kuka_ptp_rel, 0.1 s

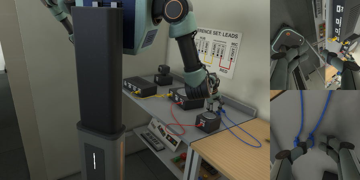R joints -2 21 87 4 -69 -131, 467 -439 27, 28 -29 -92, -64 66 -40, 12, tips 0 -15 145, 12 14 146, -12 14 146. L joints -55 112 107 163 -26 89, 374 347 178, 13 -57 -81, 59 -62 52, 30, tips 0 24 146, 12 -23 147, -12 -23 147. Torso joints 896. Base. Camera -731 -450 608, 83 39 -39, 44 -90 3

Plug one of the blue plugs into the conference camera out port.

R: PTP_REL {A1 -0.10, A2 -0.11, A3 0.07, A4 -0.37, A5 0.17, A6 0.09}
L: GRIP(30.2)
